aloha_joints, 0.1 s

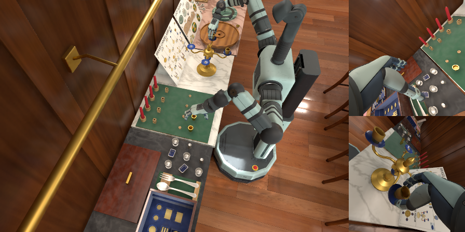R joints 146 34 -46 85 -65 -50 -70, 412 -442 222, 0 -1 -100, 41 91 -1, 42, tips 12 12 104, 19 67 105, 6 67 105, -8 34 55. L joints 170 70 47 114 83 -11 -50, 424 368 355, 0 0 -100, -100 -1 0, 81, tips 13 10 103, 18 -89 104, 3 -89 105, -11 -90 102. Torso joints 715. Base. Camera 388 1034 1344, 12 -55 -83, -98 -19 -2
[2.970, 1.224, 0.826, 1.995, 1.455, -0.199, -0.877, 1.00, 0.013, 0.010, 0.103, 0.018, -0.089, 0.104, 0.003, -0.089, 0.105, -0.011, -0.090, 0.102, 2.547, 0.590, -0.806, 1.486, -1.129, -0.868, -1.225, 0.53, 0.012, 0.012, 0.104, 0.019, 0.067, 0.105, 0.006, 0.067, 0.105, -0.008, 0.034, 0.055, 0.715, 0.000, 0.000, 0.000]

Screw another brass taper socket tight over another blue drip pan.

[2.972, 1.226, 0.826, 1.996, 1.456, -0.198, -0.877, 1.00, 0.013, 0.010, 0.103, 0.018, -0.089, 0.104, 0.003, -0.089, 0.105, -0.011, -0.090, 0.102, 2.441, 0.733, -0.544, 1.232, -1.209, -1.265, -1.342, 0.53, 0.013, 0.011, 0.104, 0.019, 0.067, 0.105, 0.006, 0.067, 0.105, -0.009, 0.034, 0.056, 0.716, 0.000, 0.000, 0.000]
